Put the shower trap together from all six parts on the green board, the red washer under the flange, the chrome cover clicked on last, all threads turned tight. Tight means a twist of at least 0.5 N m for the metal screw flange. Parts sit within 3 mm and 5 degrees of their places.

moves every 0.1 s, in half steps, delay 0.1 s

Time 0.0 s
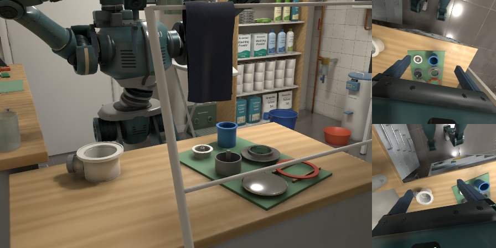C519 R449537518500600499591501542110e375496514 L520535528501600500591499542110e563493588

hold
B501500495
B504500483
B508499468
B512498453
B515498441
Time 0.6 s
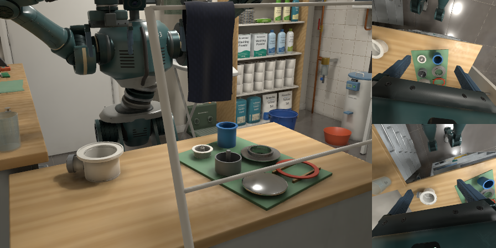C519 R443537516499600499594501535110e372496517 L515535522501600500593499536110e562493581

B516498435
B517497431
B517497432
B516498438
B513499447
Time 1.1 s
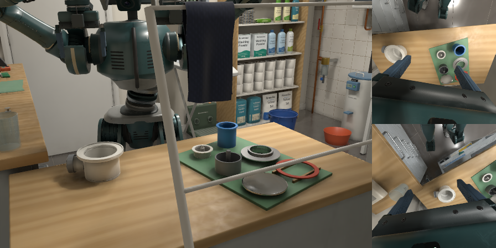C519 R423537512499600499599501511110e354496530 L494535499501600500599499511110e554493546

B509499460
B506499475
hold
hold
hold
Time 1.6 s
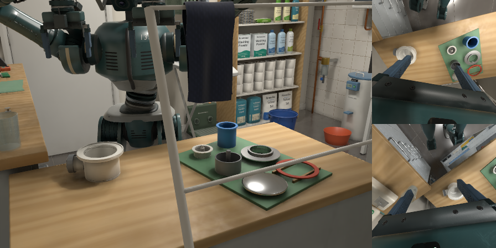C519 R414537512499600500600501500110e346496539 L483535492501600500600499501110e547493528

hold
hold
hold
hold
R500500500500542500465 L526520484500498500460
R500500500500582500500e504482516 L554542463500496500460
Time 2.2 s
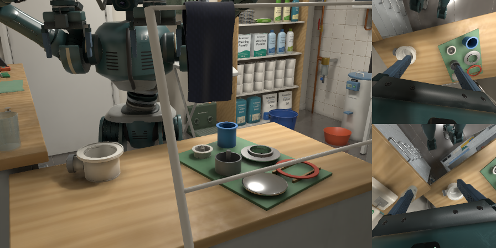C519 R414537512499600499600501501110e346496539 L483535492501600500600499501110e547493529

R502500500500598500500 L573554453500496500460
R500500500500598500500e506476522 L577556451500496500460
R500500500500600500500 L577558451500494500460
R500500500500598500500e508476524 L577558451500494500460
R500500500500598500500 L577560449500494500460
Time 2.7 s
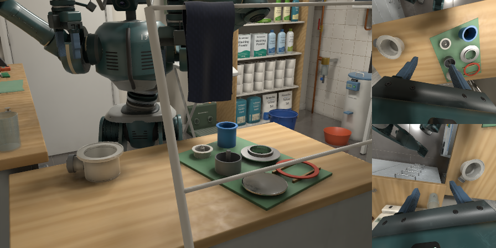C519 R414537512499600499565500424075e347490544 L502548480501600500600499505073e557503529

R500500500500600500500 L577560449498494500468e524532504
R500500500500598500500e504490510 L573562451498496500500e520528504
R500500500500598500500e500500500 L569566455498496500500
R500500498500598500500e500498500 L562576459500494500500
R500500498500598500500e498500498 L554584465500494500500
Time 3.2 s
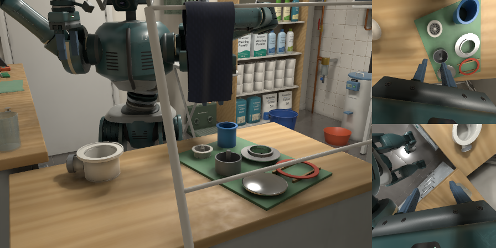C519 R414537512499600500479500402075e349486548 L522566467500600500600500510032e564513530

R500500500500598500500e500500500 L536584478498496500500
R498500500500598500500e500500502 L518576488498496500500
R500500500500598500500e500502500 L508544496
R500500500500598500500e500502498 L502514500
R500500500500598500500e498502496
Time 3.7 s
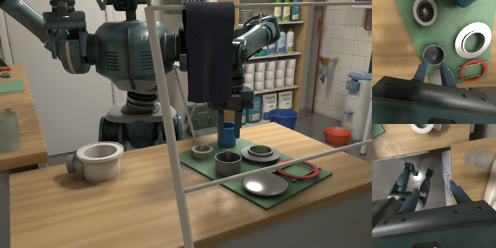C519 R414537512500600500409499459075e349486548 L531585462500600500599500514032e566521528

R500502498500594500500e500504494
R500514480506572500500e504512478
R502526462514546498500
R503534452516536496500 L500500498
R505534452514532494500
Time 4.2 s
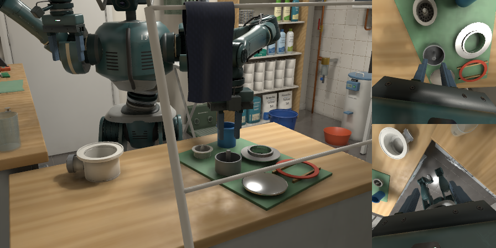C519 R414540508501600504405499530075e350488543 L531585462500600500599500514032e566521528

R503532452514532492500
R503532450512532492500
R505532450512532492500
R505532450512532492500
R505532450512532490500
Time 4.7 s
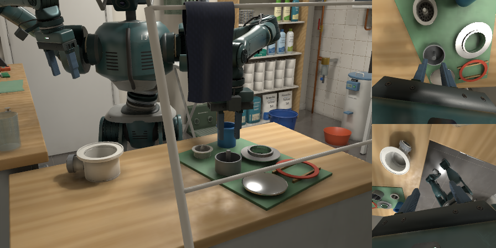C519 R416549494511598516419499558075e353493534 L531585462500600500599500514032e566521528

R505532450510532488500
R505532450510532488500
R505532450510532488500
R505534450508532488500
R505536450506532488500
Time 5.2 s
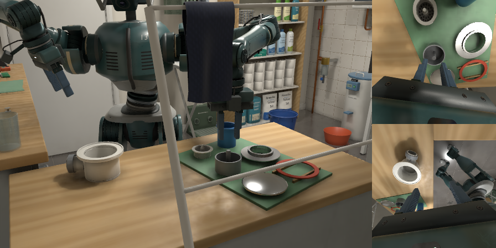C519 R417557482525595521437499578075e355500526 L531585462500600500599500514032e566521528

R507540452506534486500
R505542456506534486500e498526484
R504544458506532484500e496526488
R506546462504532484500e492532488
R506552468504532486500e480546492
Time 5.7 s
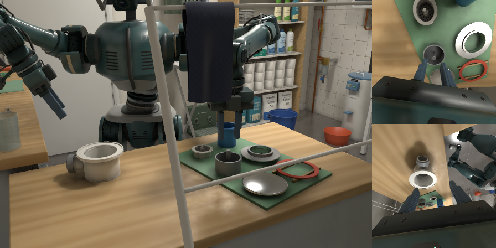C519 R419569468544588516467500594075e355507521 L531585462500600500599500514032e566521528

R506554472502532486500e476550494
R502558482502526486500e478544498
R502556490500518490500
R502536496500510496500
hold
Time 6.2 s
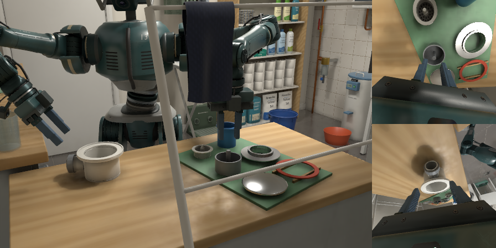C519 R420584462558582505492500600075e350519520 L531585462500600500599500514032e566521528

hold
hold
R502532502500502500500 L500522500
R508564506 L500544502
R512574506500502500500 L500552502
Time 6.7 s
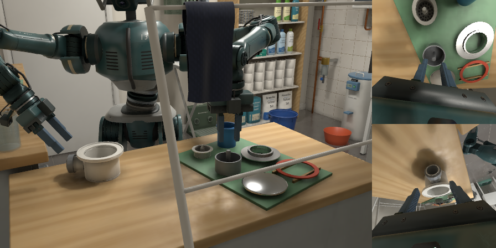C519 R421590462558581504494500600075e350520520 L531589462500600500599500514032e566522528

R512562504 L500544500
R510550502 L500534502
R510538500 L498526500
R506522500 L500514500
L500504500
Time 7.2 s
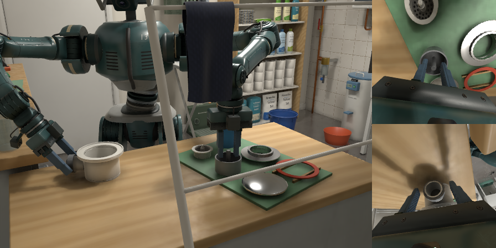C519 R424604463558581503495500600075e352528516 L531599462500600500599500514032e566527527

hold
hold
R500498500500500500494 L500500500500500500494
hold
R500500500500500500494
L500500500500500500494
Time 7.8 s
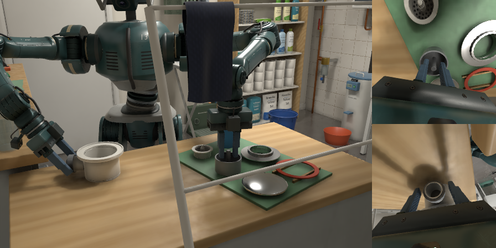C519 R424605463558581503495500600069e352528516 L531599462500600500599500514026e566527527

R500500500500500500494
R500500500 L500500500500500500494
R500500500500500500494
L500500500500500500495
R500500500500500500494
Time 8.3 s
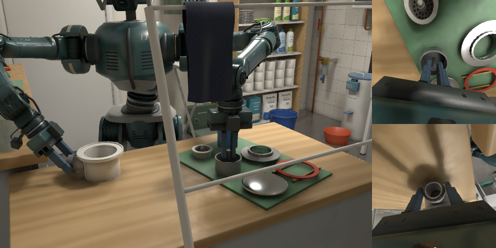C519 R424605463558581503495500600053e352528516 L531599462500600500599500514014e566527527

L500500500500500500497
R500500500500500500494
L500500500500500500497
L500496500500500500497
L498472500500500500497
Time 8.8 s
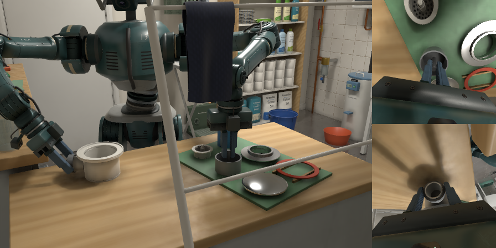C519 R424605463558581503495500600050e352528516 L531599462500600500599500514011e566527527

L490446500500500500497
L464436500500500500497
L436440503502500500497
L412456503502500500497e460470472
L400476503500500500497e450472467
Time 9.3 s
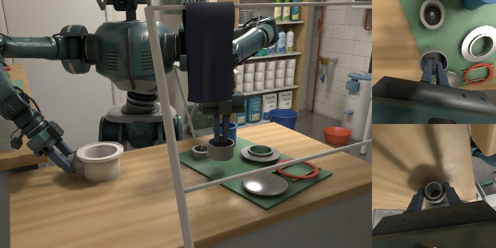C519 R424605463558581503495500600050e352528516 L523586462500600500599500514011e563522525

L394488503500500500497
L394492503500500500497
L394492503500500500497
L394492503500500500497
L394492503500500500497
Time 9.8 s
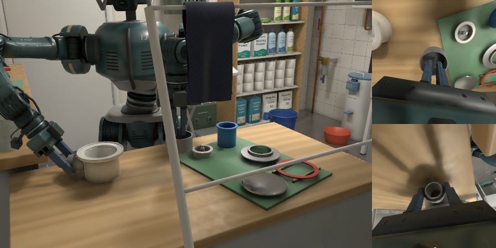C519 R424605463558581503495500600050e352528516 L495582463501600500599499514011e548517515

L392494503500500502497e420490471
L392492501500500502497
L394492501500500500497
L394494503500500500497
L396492503500500502497
